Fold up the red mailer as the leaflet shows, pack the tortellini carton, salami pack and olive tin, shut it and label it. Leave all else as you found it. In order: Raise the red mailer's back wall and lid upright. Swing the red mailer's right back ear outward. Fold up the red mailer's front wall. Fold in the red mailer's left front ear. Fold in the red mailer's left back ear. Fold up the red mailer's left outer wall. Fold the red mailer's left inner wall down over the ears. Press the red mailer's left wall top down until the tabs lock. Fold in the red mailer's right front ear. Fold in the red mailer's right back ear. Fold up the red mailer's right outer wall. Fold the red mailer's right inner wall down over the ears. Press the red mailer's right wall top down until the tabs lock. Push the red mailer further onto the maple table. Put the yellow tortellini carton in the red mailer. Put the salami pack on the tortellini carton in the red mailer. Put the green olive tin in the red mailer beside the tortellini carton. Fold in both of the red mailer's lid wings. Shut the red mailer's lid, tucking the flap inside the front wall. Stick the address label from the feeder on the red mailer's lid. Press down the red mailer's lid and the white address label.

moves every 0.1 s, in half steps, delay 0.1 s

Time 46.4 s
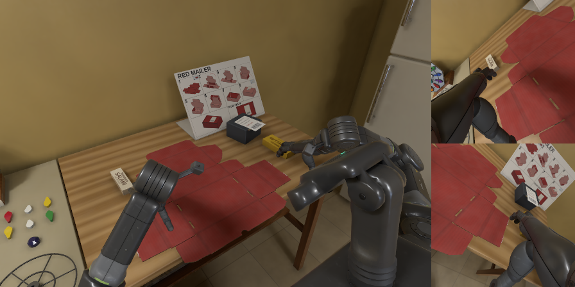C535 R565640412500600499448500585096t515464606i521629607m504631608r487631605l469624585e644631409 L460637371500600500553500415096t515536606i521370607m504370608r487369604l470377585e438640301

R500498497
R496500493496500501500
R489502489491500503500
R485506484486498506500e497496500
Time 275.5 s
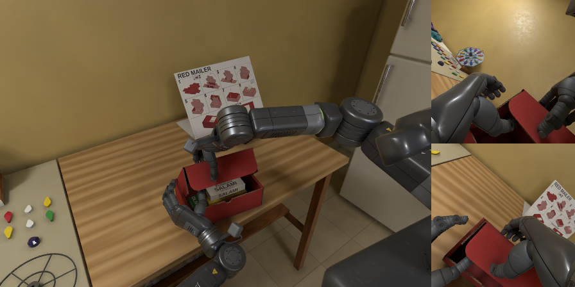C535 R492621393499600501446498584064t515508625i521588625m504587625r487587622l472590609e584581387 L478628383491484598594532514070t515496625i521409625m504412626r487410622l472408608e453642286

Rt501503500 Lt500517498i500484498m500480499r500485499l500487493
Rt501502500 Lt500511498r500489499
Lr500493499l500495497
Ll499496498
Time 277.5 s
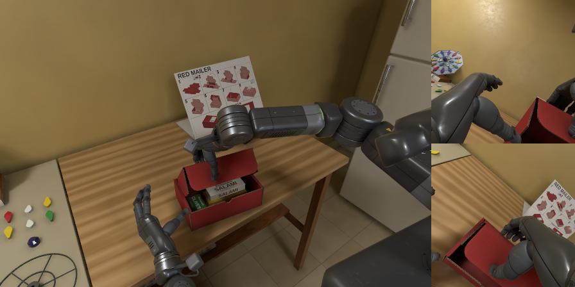C535 R492621393499600501447498585066t515506624i521587625m504587625r487587622l472590609e584581387 L465627369522505597579558479096t515513623i521393623m504392625r488392621l472395602e460643243

Rt499502501 L474494508484524524500e535540490
L476496510484524524500e537550509
L479496513484524524500e531550526
Rt499501500i500501500r500499500l500499500 L479498513483524525500e511528534
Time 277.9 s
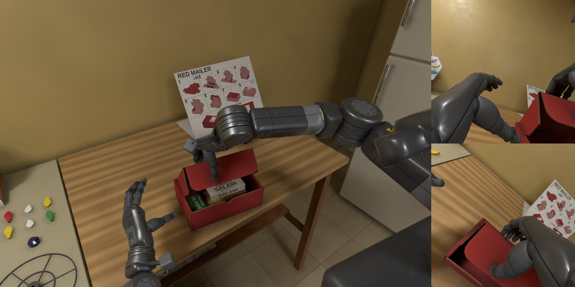C535 R492621393499600501447498585066t515506625i521587626m504587625r487587622l472590609e584581387 L460627371537521591562567459096t515513623i521393623m504392625r488392621l472395602e467652244

Rt500506500i500498500m500498500r500495500l500495500 L482494513484524527500e483498531
Rt500507500 L483494514486524525500e463474525
L483496514484524524500e457466528
Ri500497500m500499500l500499500 L484496515483524525500
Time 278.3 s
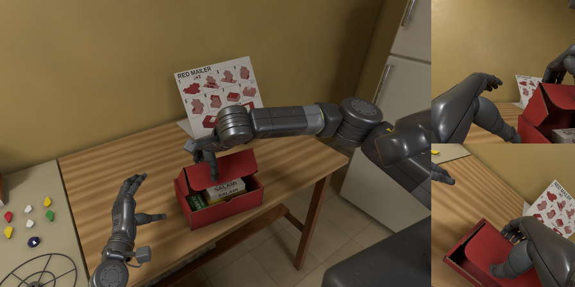C535 R492621393499600501447498585064t515508625i521587626m504585625r487583622l472585609e584581387 L456628374547539580540571442096t515513623i521393623m504392625r488392621l472395602e461649250

Rm500499500r500499500 L484498518483524525500
Rt500506500l500499500 L486498520484522524500
Rm500499500r500499500 L486500520484522527500
Rt500504500i500498500 L487500521484522527500
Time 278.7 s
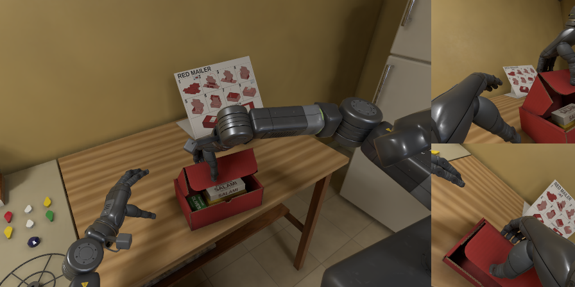C535 R492621393499600501447498585063t515508625i521586626m504585625r487582622l472583609e584581387 L452629378550557565515569429096t515513623i521393623m504392625r488392621l472395602e453641259

Rt500503500i500499500 L489502525483522525500
Rt500502500m500501500 L490506530481520527500
Rt500501500 L494508534483520528500
Ri499500500 L497510537483520528500
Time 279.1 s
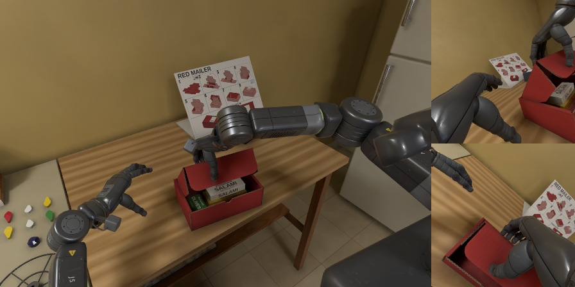C535 R492621393499600502447498585064t515507625i521586626m504585625r487582622l472583609e584581388 L449631383547574549490559420096t515513623i521393623m504392625r488392621l472395602e448635273

L497510537483520528500
Rt499501500i500501500 L497510537483520528500
L498512538483520528500
L500512537484518527500
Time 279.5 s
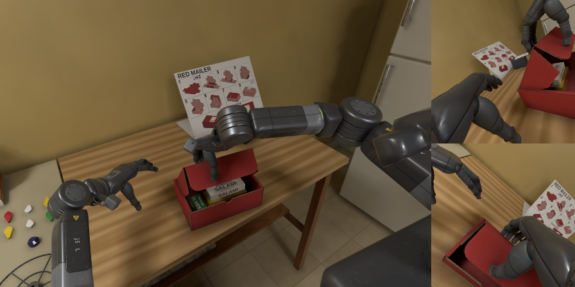C535 R492621393499600501447498585065t515506625i521587626m504585625r487582622l472583609e584581387 L448635391536588532466544417096t515513623i521393623m504392625r488392621l472395602e447629289

Rt500502500 L501512538484520527500
Ri500499500 L507514541484520527500
L528518548484520524500
L549524553486520517500
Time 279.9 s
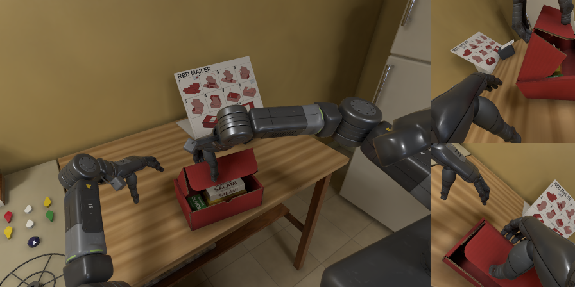C535 R492621393499600501447498585065t515506625i521587626m504585625r487582622l472583609e584581387 L449639399523596516447526419096t515513623i521393623m504392625r488392621l472395602e450622306

L569526553491520508500
L580528550496516501500
L569540536497510497500
L549548522499506496500
